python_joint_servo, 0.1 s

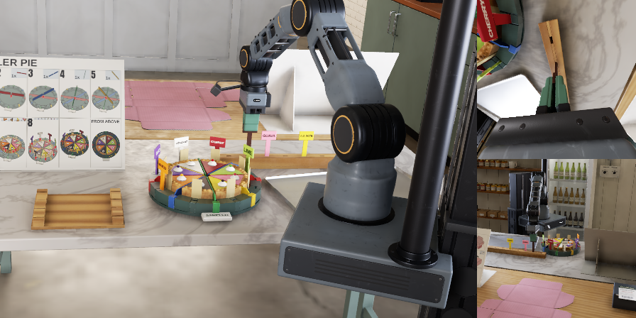R joints 52 47 79 0 54 -78, 394 -433 120, 0 0 -100, 44 -90 0, 3. Torso joints 524. Base. Camera 0 1353 721, 21 -91 -36, -96 -26 8
arm.servo_j([0.913, 0.817, 1.379, -0.001, 0.944, -1.370])
arm.gripper.move(0.003)
torso.move(0.524)
base.move(0.000, 0.000, 0.000)

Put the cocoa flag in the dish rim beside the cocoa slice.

arm.servo_j([0.901, 0.723, 1.392, -0.001, 1.026, -1.349])
arm.gripper.move(0.000)
